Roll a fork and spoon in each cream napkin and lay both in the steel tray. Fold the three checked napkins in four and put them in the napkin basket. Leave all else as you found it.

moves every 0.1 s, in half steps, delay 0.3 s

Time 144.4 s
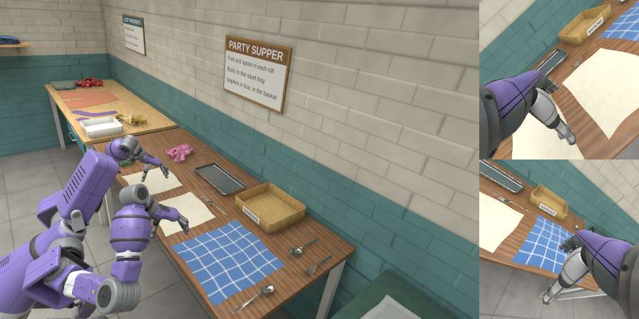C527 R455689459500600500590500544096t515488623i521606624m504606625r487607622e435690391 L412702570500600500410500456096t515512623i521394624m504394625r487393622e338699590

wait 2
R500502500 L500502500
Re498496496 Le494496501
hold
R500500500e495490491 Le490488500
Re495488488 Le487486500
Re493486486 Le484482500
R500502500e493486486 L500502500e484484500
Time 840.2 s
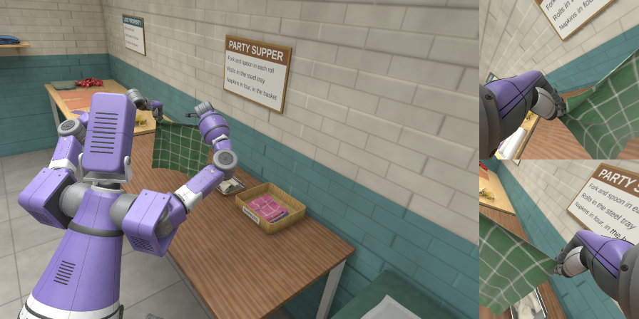C527 R479640595508594533514466593000t513541624i522551626m504549625r487547621e502635495 L411639613509594533466534412000t514461624i522452625m503452626r488453621e342631534

hold
hold
hold
hold
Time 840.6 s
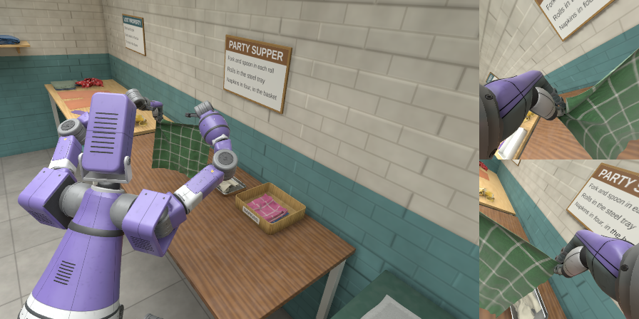C527 R479640595508594533513466593000t513541624i522551626m504549625r487547621e502635495 L411639613509594533466534412000t514461624i522452625m503452626r488453621e342631534

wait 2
R499500492 L496500492498500496500
R497500482 L492502481496500492500
R493500468 L488504470496502486500
R490500461498500499500 L488504461494502482500
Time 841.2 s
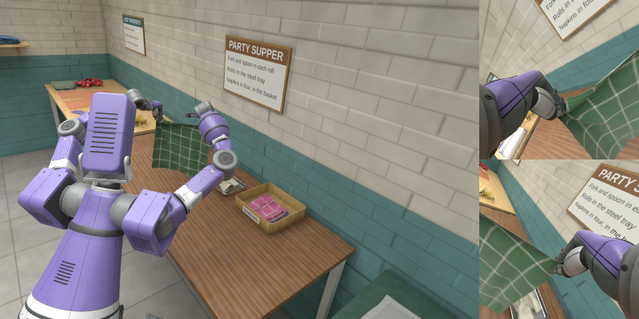C527 R479640595508594533513466593000t513541624i522551626m504549625r487547621e502635494 L411639613509594533466534412000t514461624i522452625m503452626r488453621e341631534

R490500456 L484506456494502479500t502489496i498508497m501504498
R488500454 L484506453494502479500
R487500453 L484510453492502478500
R488500451e522494474 L484510453492502478500t502490497i499507497e448516478
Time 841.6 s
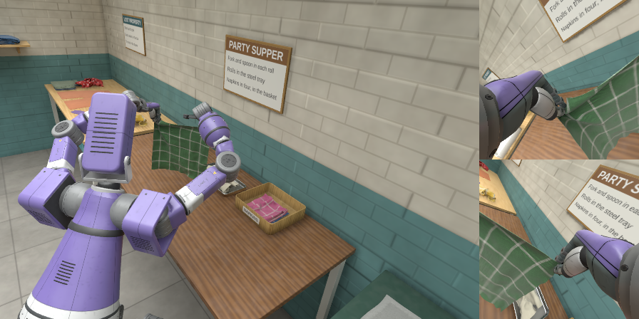C527 R478640588509594533513466593000t513541624i522551626m504549625r487547621e506636491 L409640606519594530469534411000t514462624i522452625m503452626r488453621e332635533

R488500451 L484512453492502478500t502487496i499508497
R488500451 L484510453492502478500t502485495i498509496m500505497
R488502454 L485512455492504478500t502490497i498507497m500504498
R488504454 L485512455494506479500
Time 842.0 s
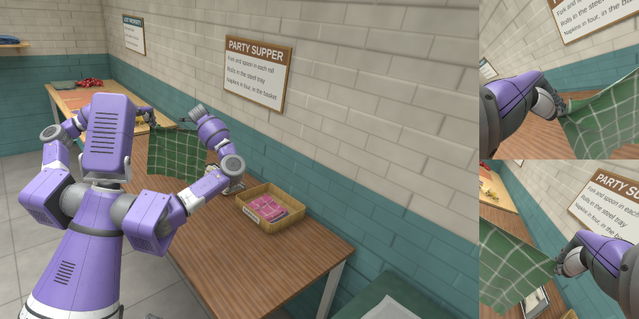C527 R475640578509594533513466593000t513541624i522551626m504549625r487547621e511635485 L406642596534590525474535410000t514462624i522452625m504452626r488453621e321639528

R487504453 L484514453494506482500t503488496i499509496
R487504453 L485514455494506482500t502490497i499508497
R488508454 L485516455494508482500
R488510454e515498476 L485518455494508482500
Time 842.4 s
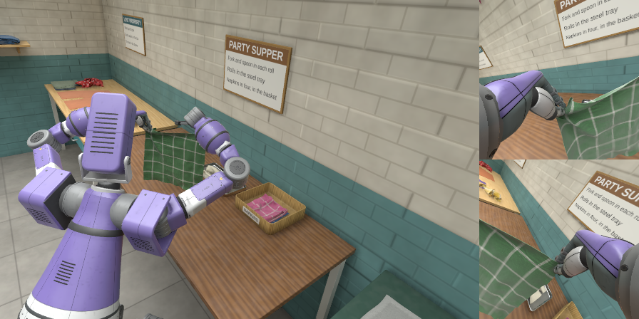C527 R473640568509594533513466593000t513541624i522551626m504549625r487547621e514636481 L403644586549585520477535409000t514461624i521451625m503452626r488453621e311644523

R488510454e513494475 L485518455494508482500
R488508454e512500479 L487518456494508482500i500507497
R490510458e510500482 L486518460495506483500
R491510464e510504485 L488516467496506486500
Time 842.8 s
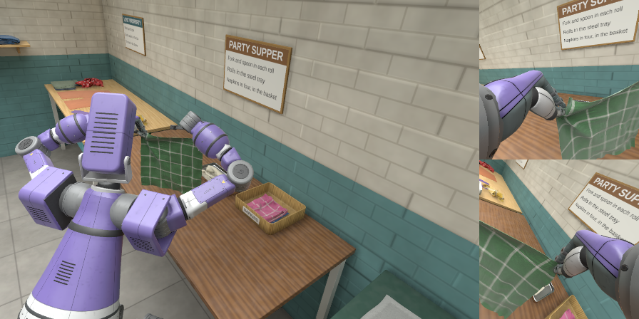C527 R470642558509594533513466593000t513541624i522551626m504549625r487547621e517636476 L401648576560579514477534409000t513462624i520452625m503452626r488453621e302649516

R493508474e506502489 L492512475498504490500
R495506481 L494510482498504493500
L498506490498502496500
hold
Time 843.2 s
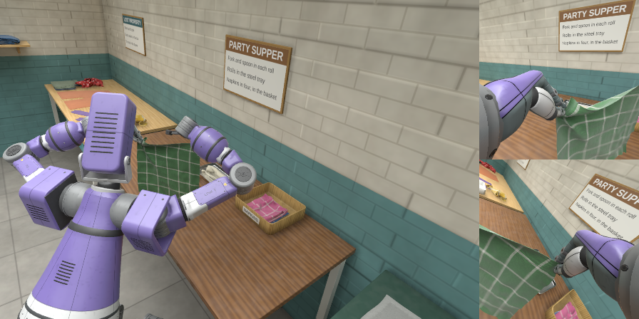C527 R468644550509594533513466593000t513541624i522551626m504549625r487547621e519636473 L399651568569572509476534409000t514462625i521453624m503453626r488453621e296653509

R500500500
hold
hold
hold
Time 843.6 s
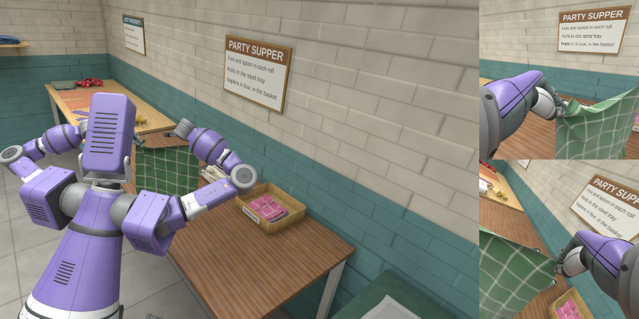C527 R467644548509594533513466593000t513541624i522551626m504549625r487547621e520636472 L398652566571570508476534409000t514462625i521453624m503453626r488453621e295653508

hold
hold
hold
hold
